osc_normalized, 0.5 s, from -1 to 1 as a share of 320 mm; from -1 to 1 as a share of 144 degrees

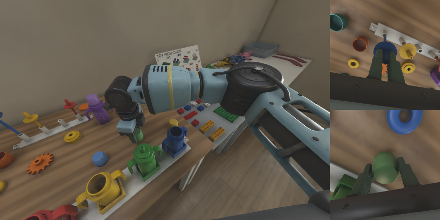R 478 75 910, 2 -1 -100, 97 -22 2, 47. L 531 540 1034, 1 0 -100, 65 -76 1, 11. Base. Head -7 43. Camera 205 -10 1291, 73 -9 -68, -12 -99 0

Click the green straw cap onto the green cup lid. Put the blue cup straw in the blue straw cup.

[0.072, -0.184, 0.153, 0.001, 0.000, -0.003, 0.22, -0.056, -0.314, 0.240, -0.001, -0.002, -0.006, 0.84, 0.000, 0.000, 0.000, 0.000, 0.000]
